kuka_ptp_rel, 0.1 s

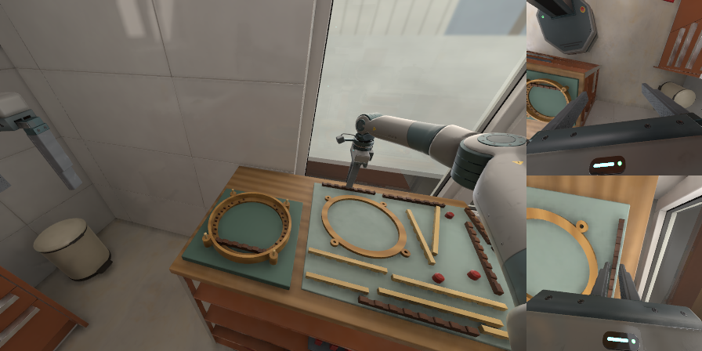R joints 95 38 -107 55 -78 81 -55, 761 -418 49, 0 1 -100, 94 -34 -1, 21. L joints 129 67 -99 109 113 -110 45, 474 425 320, 0 0 -100, 0 100 0, 128. Torso joints 619. Base. Camera 143 -6 560, 80 -6 -59, -7 -100 0

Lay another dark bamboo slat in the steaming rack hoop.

R: PTP_REL {A1 -0.05, A2 -0.04, A3 0.01, A4 -0.10, A5 0.01, A6 -0.01, A7 -0.05}
